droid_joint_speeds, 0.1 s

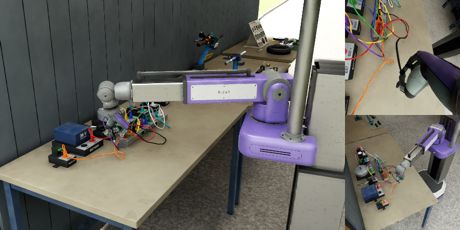R joints -19 88 180 -11 -99 154, 680 171 127, 33 21 -92, -63 -68 -38, 0, tips 17 36 104, 19 59 104, 7 33 70, -8 29 64, -17 31 57. Torso joints 693. Base. Camera 11 1475 805, 28 -89 -37, -95 -30 1

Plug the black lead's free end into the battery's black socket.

[-0.09, -0.08, 0.129, -1.00, 0.56, -0.25, 1.00, 0.000, 0.000, 0.000, 0.000, 0.000, 0.000, 0.000, 0.000, 0.000, 0.000, 0.000, 0.000, 0.000, 0.000, 0.000, 0.000, 0.000, 0.000, 0.00]
